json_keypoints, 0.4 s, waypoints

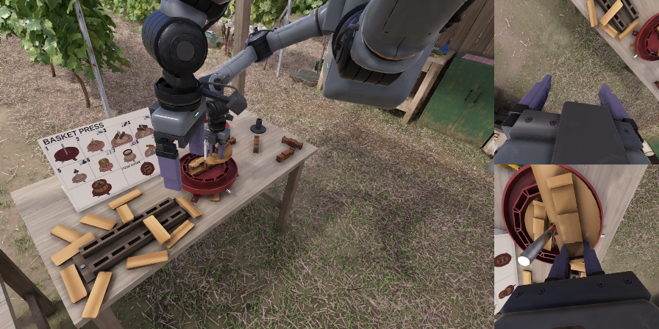R 418 -42 968, 0 0 -100, -99 11 0, 28. L 324 425 1305, 0 0 -100, 0 -100 0, 94. Base. Camera 156 756 1610, 13 -76 -63, -97 -23 8
{"right": {"points": [418.5, -42.2, 1087.7, 442.1, -44.5, 967.7, 394.8, -39.5, 967.8]}, "left": {"points": [323.6, 425.1, 1424.7, 323.5, 368.2, 1304.7, 323.5, 482.2, 1304.8]}, "base": [0.0, 0.0, 0.000]}

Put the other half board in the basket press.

{"right": {"points": [438.1, 0.7, 1050.4, 447.7, -4.3, 930.5, 430.3, 5.5, 930.3]}, "left": {"points": [324.0, 425.4, 1425.1, 323.9, 368.3, 1305.1, 323.9, 482.3, 1305.1]}, "base": [-0.2, -0.1, 0.000]}
